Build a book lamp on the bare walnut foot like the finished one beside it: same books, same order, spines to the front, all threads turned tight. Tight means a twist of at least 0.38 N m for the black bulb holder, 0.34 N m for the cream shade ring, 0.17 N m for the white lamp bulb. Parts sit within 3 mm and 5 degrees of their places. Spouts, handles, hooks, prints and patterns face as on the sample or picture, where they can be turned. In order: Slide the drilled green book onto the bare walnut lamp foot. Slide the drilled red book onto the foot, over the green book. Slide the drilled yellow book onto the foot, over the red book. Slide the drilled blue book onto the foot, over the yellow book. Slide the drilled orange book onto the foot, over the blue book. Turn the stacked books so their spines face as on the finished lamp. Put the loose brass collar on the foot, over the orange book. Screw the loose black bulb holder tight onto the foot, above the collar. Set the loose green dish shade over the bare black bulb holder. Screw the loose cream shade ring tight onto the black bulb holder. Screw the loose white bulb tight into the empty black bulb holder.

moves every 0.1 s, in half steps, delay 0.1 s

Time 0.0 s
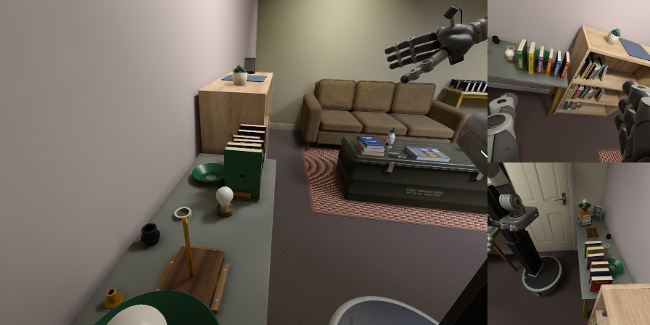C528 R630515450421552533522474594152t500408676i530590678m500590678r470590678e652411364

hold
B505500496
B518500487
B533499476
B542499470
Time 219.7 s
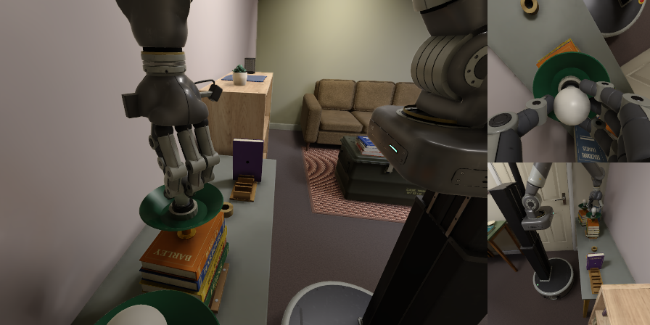C528 R473555338500600499560500420047t500468675i530524676m500538679r470524676e548427366

R504498501500604500500
R502498500500604500500
R502498500500604500500
R502498500500604500500
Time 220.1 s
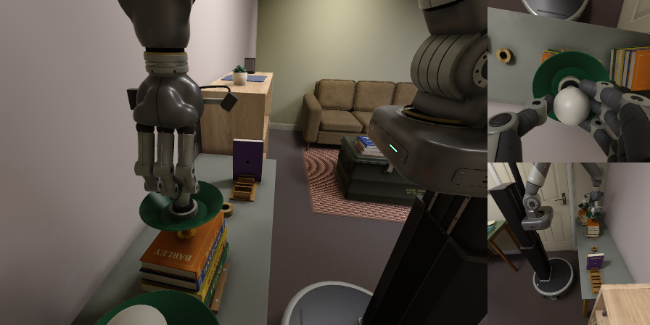C528 R474555338500600500484499401047t500468675i530524676m500538679r470524676e550426360

R502498498500604500500
R502498498500604500500
R500498498500604500500
R500498498500604500500
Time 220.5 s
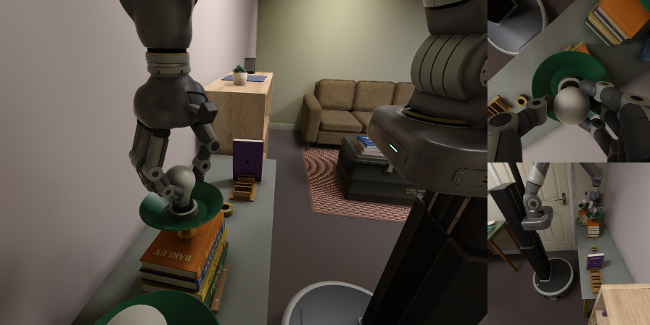C528 R475555338500600500417500444047t500468675i530523676m500538679r470524676e551425354

R500498498500604500500
R498498498500606500500
R498498498498608500500e505504466
R498498498498608500500
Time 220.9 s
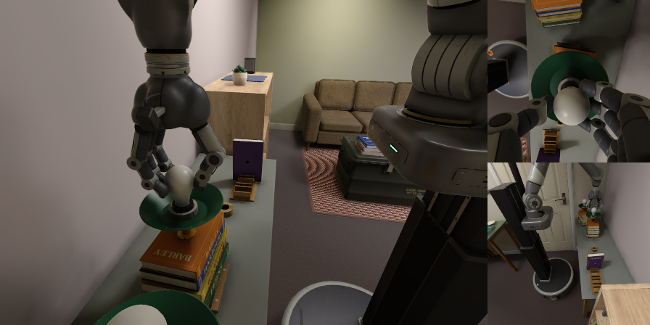C528 R475555337500600500402500521047t500468675i530523676m500538679r470524676e553426348

R496498501500608500500
R496498501500610500500
R496498501500610500500
R497498503500610500500
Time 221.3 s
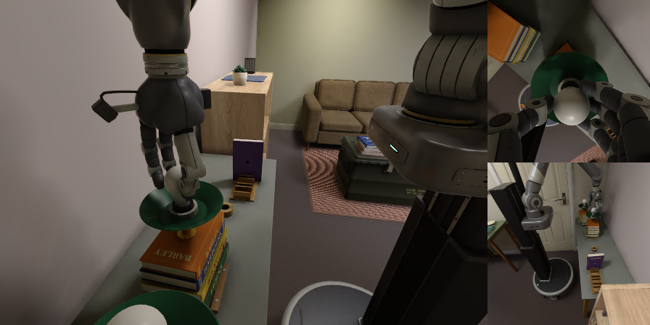C528 R474555336500600500451500587047t500468675i530523676m500538679r470524676e554427340

R497498503500610500500
R497498503500610500500
R497498505498610500500
R499496504498610500500
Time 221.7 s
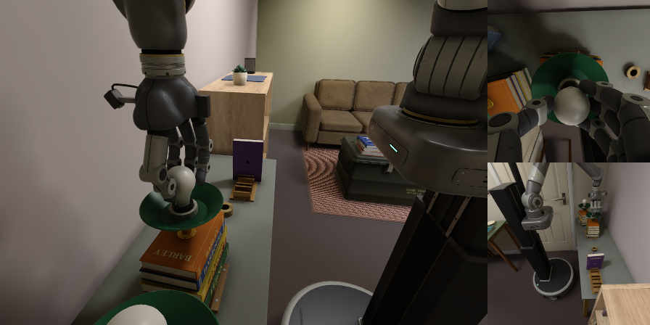C528 R473555336500600500534500594047t500468675i530523676m500538679r470524676e554430332

R499496504500610500500e506520454
R499496504500606500500t500517495i500496499m500482496r500496499
R501496504500596500500t500505499i500499500m500495499r500499500
R502500500500492500500t500499500i500504501m500501500r500499500
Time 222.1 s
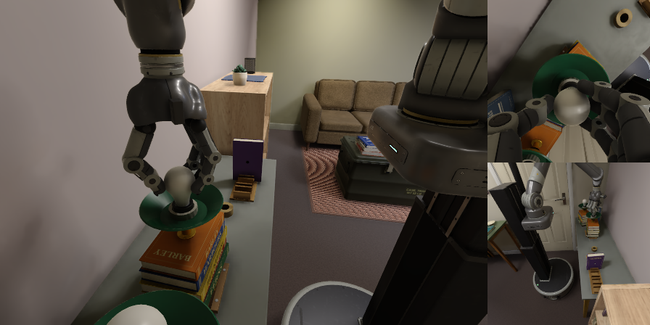C528 R472555337499600500591501541048t500467675i530520675m500538679r470527677e556434323

Rt500497500i500507501m500502500r500500499
Rt500496500i500507501m500502500r500501499
Rt500495500i500508501m500503500r500505500
Rt500491500i500518501m500507499r500516501
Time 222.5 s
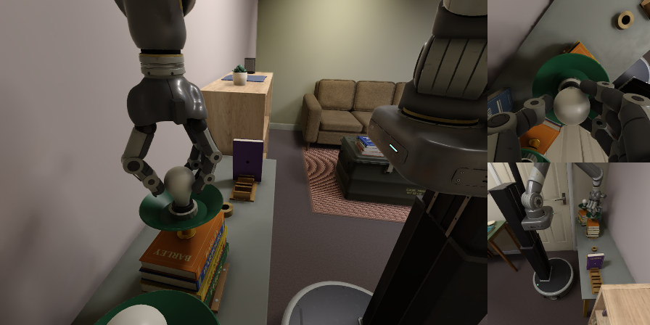C528 R473555337499600500586501552054t500464675i530525676m500541679r470527676e556433323

Ri500516501m500505499r500516501
Ri500511501m500500499r500510501
Rm500496500
R502498500t500499501m500496500
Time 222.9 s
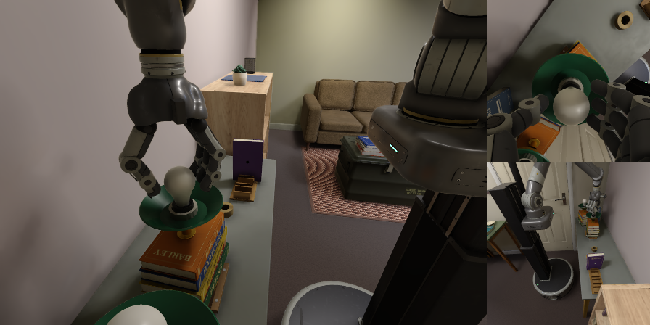C528 R473555337499600500586500552065t500457675i530541677m500545678r470542678e556433323

R504498501500498498500
R502498502500490498500
R500500500500482500500
R500500500500474500500
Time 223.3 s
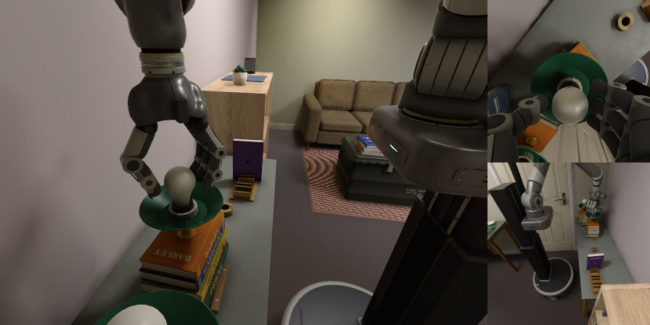C528 R473555337500600500583500556063t500456676i530542678m500542678r470542678e555433324

R502498500500470500500t500504500i500497501m500496500r500497501
R500498500500472500500t500512500i500489501m500488500r500489501
R500500500500478500500t500512500i500488500m500488500r500488500
R502500500500486500500t500513500i500487500m500500499r500487500
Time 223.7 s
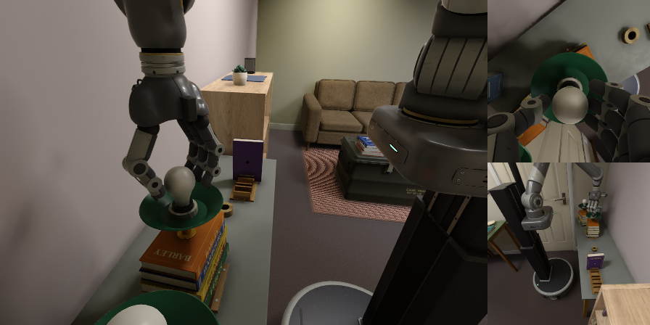C528 R473555337500600500569500572052t500462676i530536679m500537679r470536679e555432326

R500500500t500504499i500499499m500496499r500499499
Rt500513495i500497498m500489497r500497498
Rt500521492i500494497m500483496r500494497
Rt500523491i500492497m500482496r500492497
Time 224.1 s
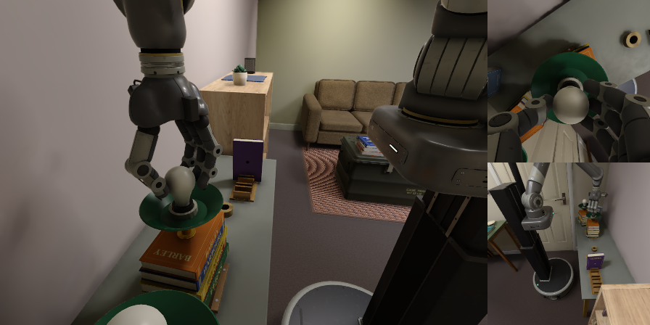C528 R473555336500600500566500575049t500466676i530529677m500538678r470529677e555432327

Rt500525492i500491498m500479496r500491498
Rm500477495
R503498503500508500500t500524492
R503498503500516500500
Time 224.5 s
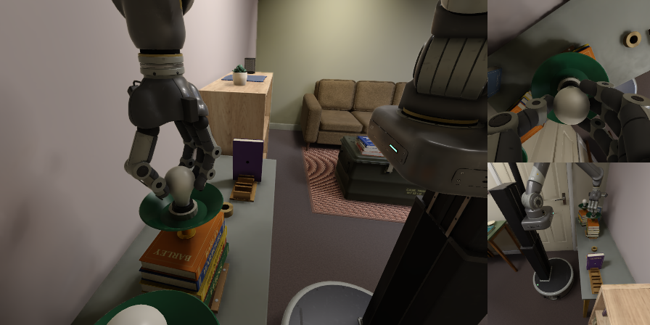C528 R473555336500600500567500574048t500467675i530524676m500538678r470523676e555432327

R501498504500520500500
R501498504500520500500
R503498503500518500500
R503498503500514500500
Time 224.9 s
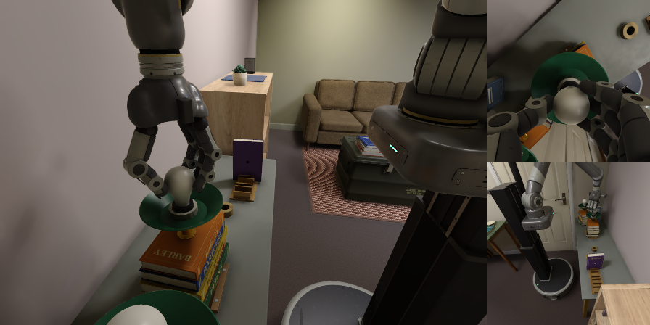C528 R473555336501600500576499565048t500467675i530523676m500538678r470523676e555433325

hold
hold
R500500502500500500500
hold
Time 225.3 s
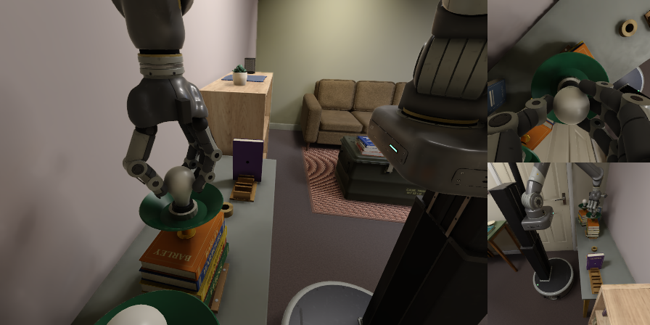C528 R473555336501600500577499563047t500467675i530523676m500538678r470523676e555433325

hold
hold
R500500500500500500500
hold
hold
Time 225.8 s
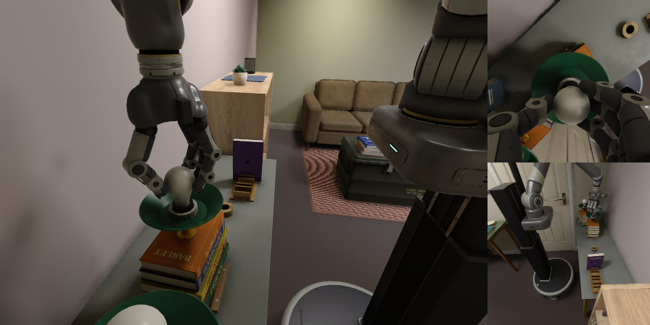C528 R473555336501600500576499565047t500467675i530524676m500538678r470523676e555433325

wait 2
R500498502500504500500t500512496i500497499m500488498r500498499
R503498503500508500500t500499500i500499500m500499500r500499500
R503498503498510500500t500499500i500502500m500501500r500501500
Rt500498500i500503500m500503500r500503500
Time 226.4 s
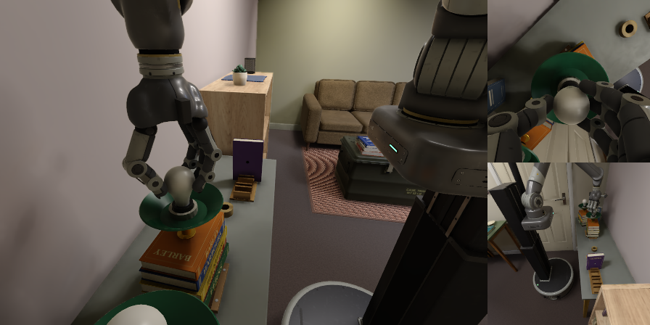C528 R473555336501600500578499563049t500466675i530523676m500538678r470523676e555433325

R500498502t500498500i500505500m500504500r500504500
Rt500493500i500514501m500508500r500514501
Rt500491500i500514502m500505500r500515502
Ri500512501m500501499
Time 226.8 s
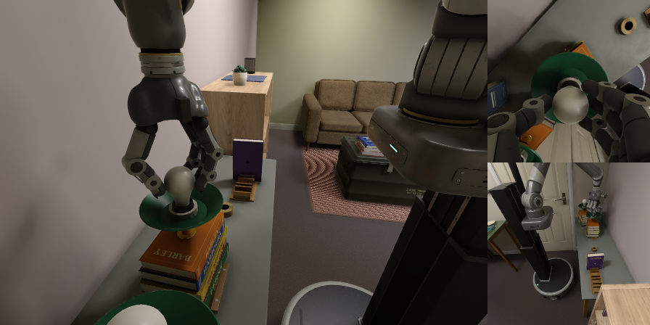C528 R473555337501600500579500561057t500462676i530529676m500543679r470528676e555433325

Rt500497500i500506501m500497500r500507501
hold
hold
R502500502i500501500
Rm500499500
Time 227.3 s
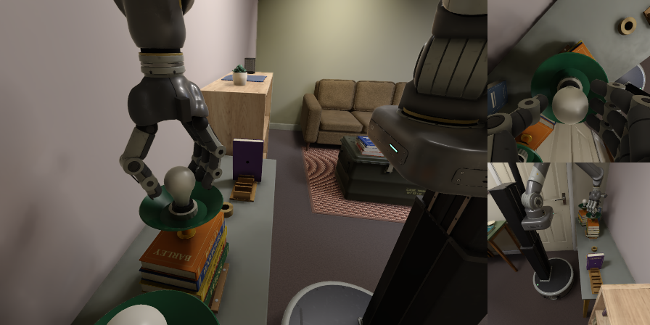C528 R473555337501600500580500561063t500456676i530541678m500543678r470541678e555433325

R505500503
hold
hold
hold
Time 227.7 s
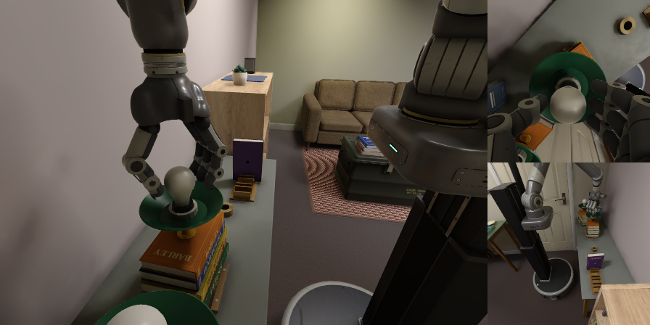C528 R474555337501600499580500561063t500456676i530541678m500542678r470541678e556432325

R500492500t500496500i500504500m500504499r500505500
R500480500
R500462500m500503500
R502448502i500502500
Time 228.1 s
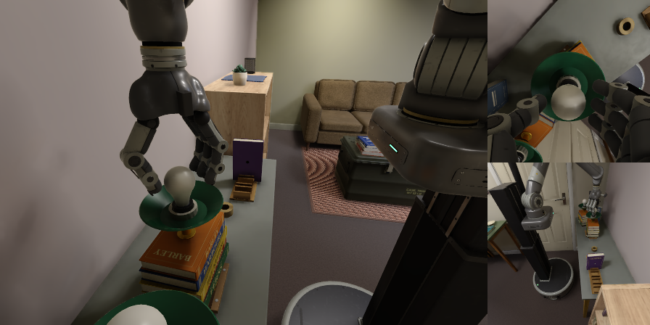C528 R474552337500600499579500561068t500453676i530544678m500545678r470545678e557431326

R513440503
R526438507
R548446512
R567458514
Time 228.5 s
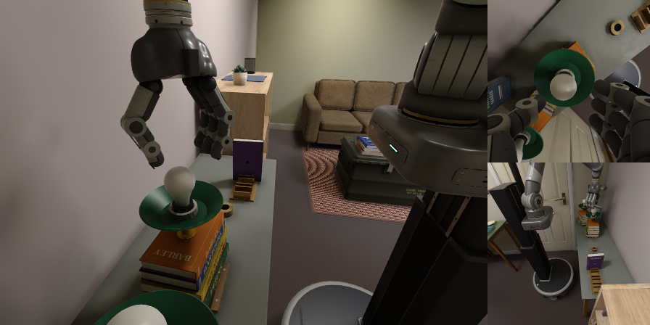C528 R478539338500600499579500561070t500452676i530545678m500546678r470546678e564426330

R581468517
R591476521
R584482519
R571484515
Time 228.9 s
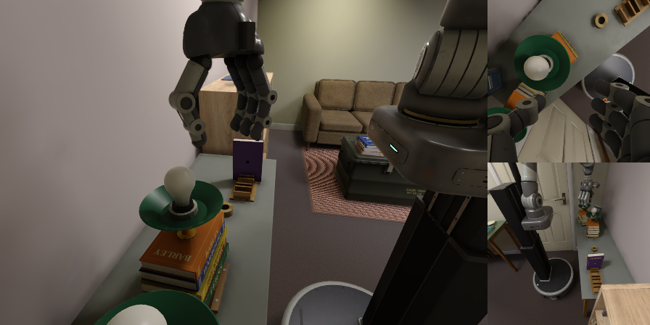C528 R496532342500600499579501561070t500452676i530546678m500546678r470546678e580415342

R547488510
R528494506
R513498503
hold
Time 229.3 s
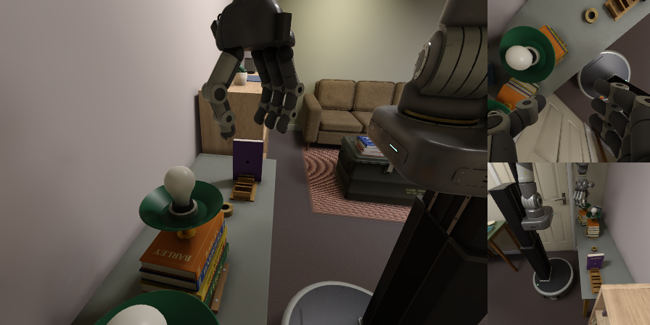C528 R505530344500600499579500561070t500452676i530546678m500546678r470546678e590411355

hold
hold
R501510506504496501500
R501522514509492502500
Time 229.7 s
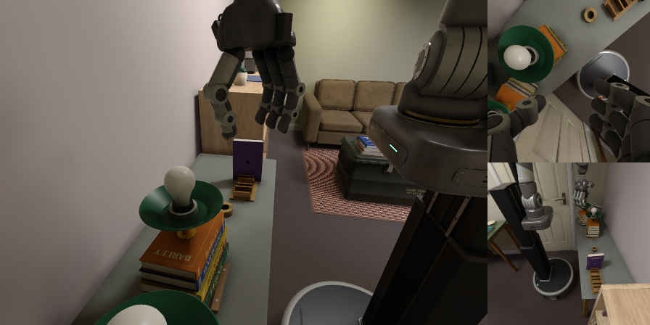C528 R506530344500600500579500561070t500452676i530546678m500546678r470546678e590411356

R501540524513486503500
R502558536517478504500
R502578545522470507500
R502590549526464509500
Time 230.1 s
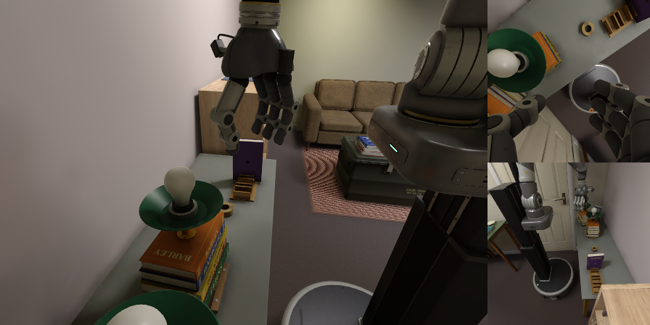C528 R506541351497599511570494571070t500452676i530546678m500546678r470546678e587412350

R500596547524460509500
R499598543523456509500
R498598539519454512500
R495598532515452513500
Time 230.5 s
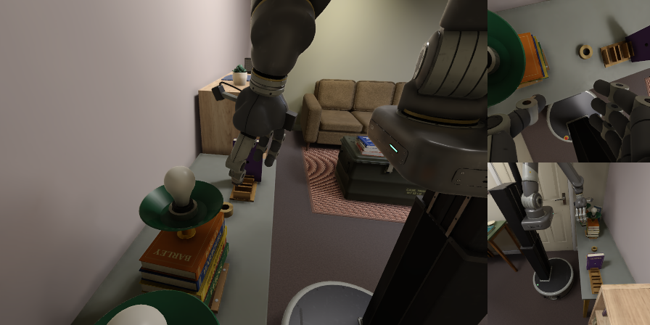C528 R505562362485595526545484588070t500452676i530546678m500546678r470546678e578418336

R495598524511452512500
R494596518505452511500
R494592510499454513500
R495590503493456514500
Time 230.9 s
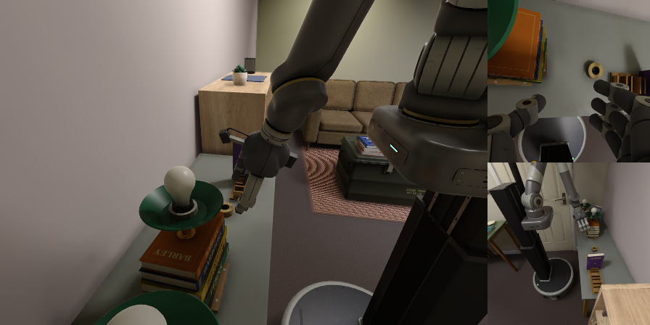C528 R504584366468592523512480597070t500452676i530546678m500546678r470546678e561429327

R493588497489458515500e391582505
R494586493486462513500e393594509
R492576490486468511500e406592518
R486566493486476511500e418586528
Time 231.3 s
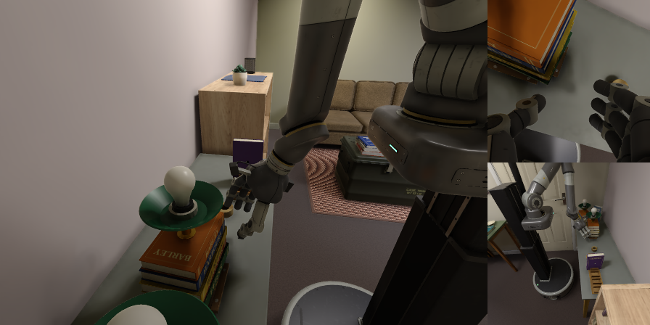C528 R502603365455589505485486598070t500452676i530546678m500546678r470546678e538446327

R483554496488486509500e438570528
R479542498491492504500e458552521
R484528499e476532513
R490516500
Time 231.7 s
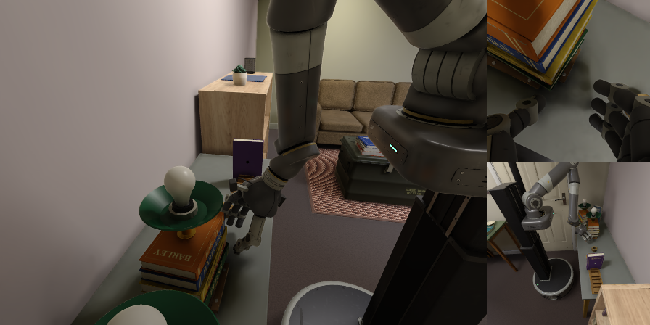C528 R498614364451587494475492597070t500452676i530546678m500546678r470546678e524462332

R494506501
hold
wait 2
R498500500
R494500501
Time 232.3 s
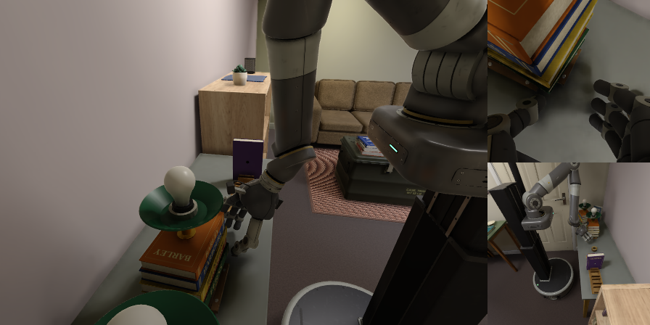C528 R497616364451587494475493597070t500452676i530546678m500546678r470546678e522464332

R492500502
R490500502
R490500502
R490500502
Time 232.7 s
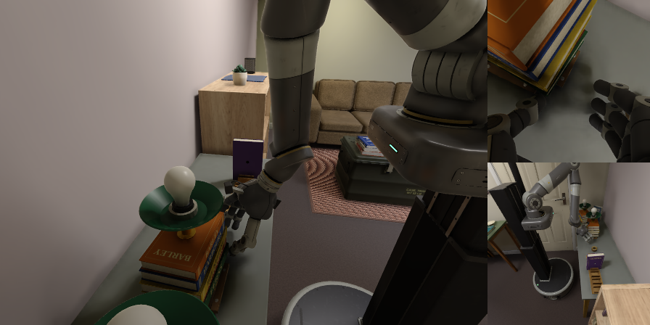C528 R495616365451587494475493597070t500452676i530546678m500546678r470546678e522464333

R490498502
R490498502500500502500
hold
R492500500t500501501
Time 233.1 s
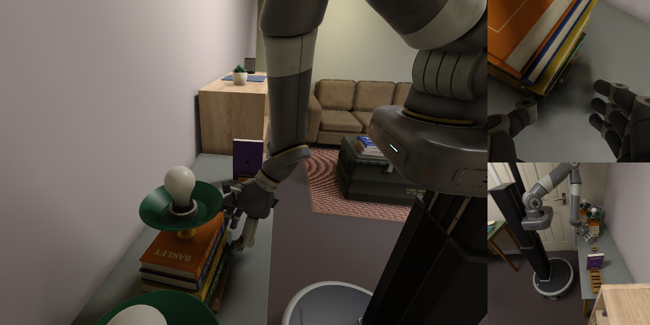C528 R494616365451587494474493596071t500451675i530546678m500546678r470546678e522464334

Rt500502501
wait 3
R490500500t500502500
R486500501t500503500
R484500501
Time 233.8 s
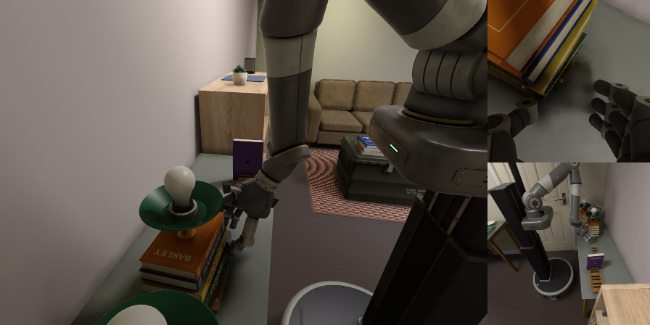C528 R494616365451587493474493596071t500451676i530546678m500546678r470546678e522464334

R485500499
R485500499
hold
hold
R492498500
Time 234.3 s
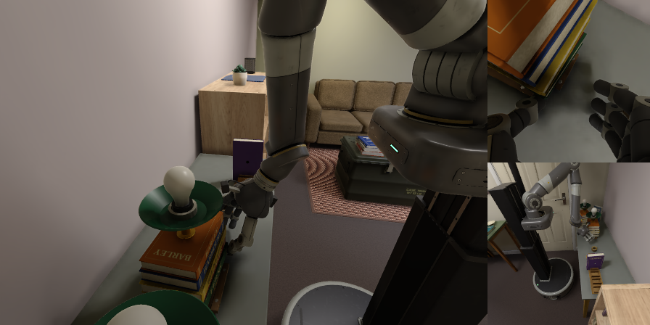C528 R494616365451587493473493596071t500452676i530546678m500546678r470546678e522464335

R498496500
R507490505t500503500
R517478513t500498500i500505500m500505500r500504500e507484503
R522460528500504500500t500488500i500513500m500513500r500513500e514464517
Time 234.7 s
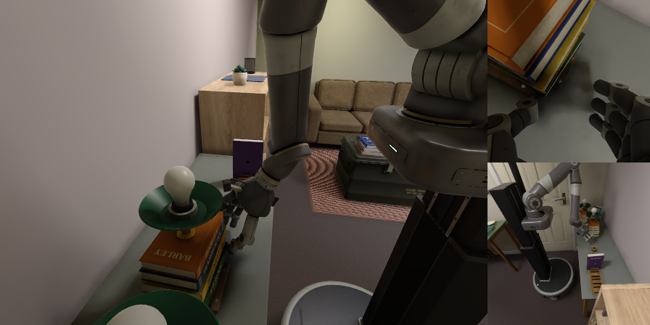C528 R495614366450587494474492596070t500452676i530546678m500546678r470546678e522463335

R521444540498504498500t500485500i500514500m500514500r500514500e522444534
R513428552498510498500
R508420556497514497500
R506414556497520495500e569402553
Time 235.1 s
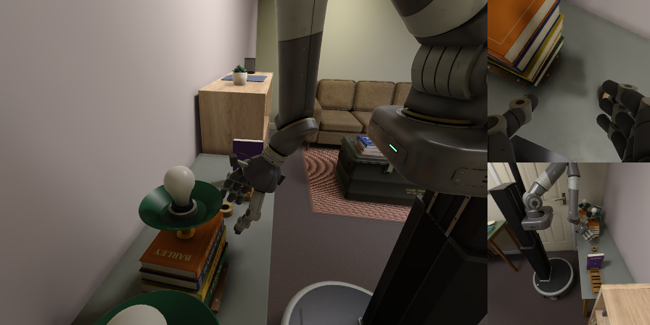C528 R499600376451587495480494598097t500439676i530559678m500559678r470559678e527451341

R504410554496526493500e586400547
R501408553494530493500e596406547
R501412551494530493500e604416553
R499426543496526493500e594434555
